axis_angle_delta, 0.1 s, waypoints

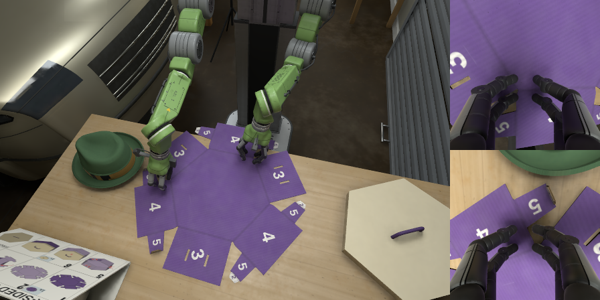R 697 -207 22, 18 -16 -97, -98 -8 -17, 24, tips 19 -20 146, 18 20 147, -18 20 146, -18 -20 147. L 521 76 21, 21 -15 -97, -1 -99 16, 24, tips 18 20 147, 18 -20 147, -18 -19 146, -18 20 147. Base. Camera 1042 181 868, -52 -20 -83, -27 96 -6

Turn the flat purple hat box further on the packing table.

right position: -0.3 0.4 3.6; rotation: -0.20 -0.97 -0.12 0.4; gripper: 2.3; thumb: 0.0 0.0 0.0; index: 0.0 0.0 0.0; middle: 0.0 -0.1 0.0; ring: 0.0 -0.1 0.1
left position: -0.8 0.8 2.8; rotation: 0.90 -0.43 -0.03 0.3; gripper: 2.3; thumb: 0.0 0.0 0.0; index: 0.0 0.0 0.0; middle: 0.0 -0.1 0.0; ring: 0.0 0.0 0.0
base: 0.0 0.0 0.0
